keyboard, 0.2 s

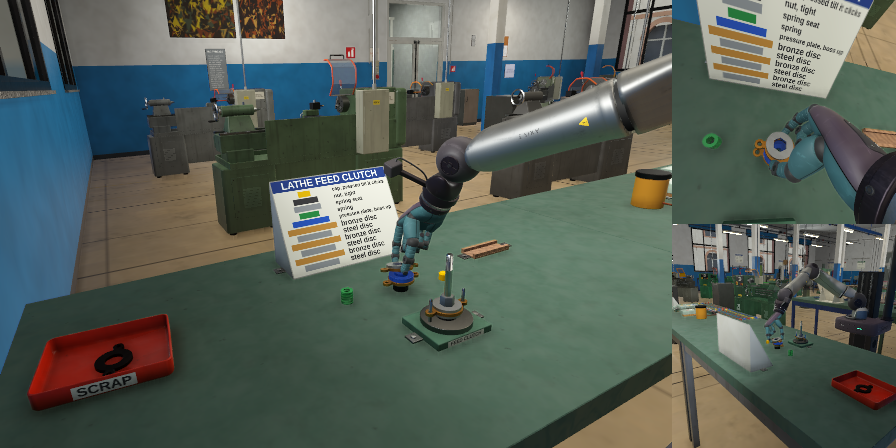R 115 343 754, -27 93 -25, -15 21 96, 29, tips 15 16 124, 16 76 125, 6 45 63, -10 43 56, -22 41 51. Base. Camera 395, -1 32 95, 100 3 0

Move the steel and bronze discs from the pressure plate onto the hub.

> r5 s1 i4 q1 j1 x15
